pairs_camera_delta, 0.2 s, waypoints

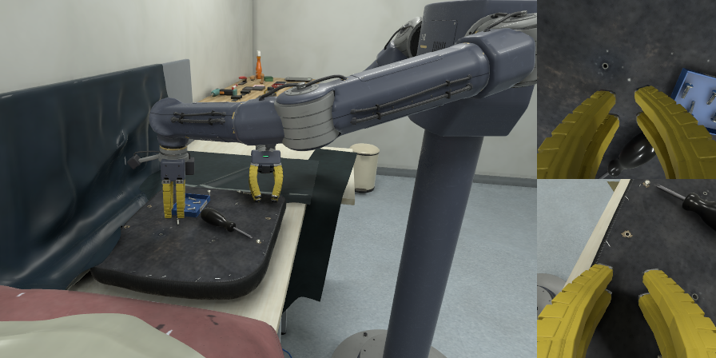R -7 57 1061, 1 89 -46, -100 -1 -5, 30. L -237 84 916, -8 92 38, -17 -39 91, 19. Camera 563, 1 -92 -39

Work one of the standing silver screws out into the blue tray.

R: position x=+0 y=+6 z=+2 rotation rx=+0.1 ry=+0.4 rz=-0.8 grip=-1 | L: position x=-1 y=+0 z=+4 rotation rx=+0.2 ry=-14.7 rz=-6.3 grip=-3
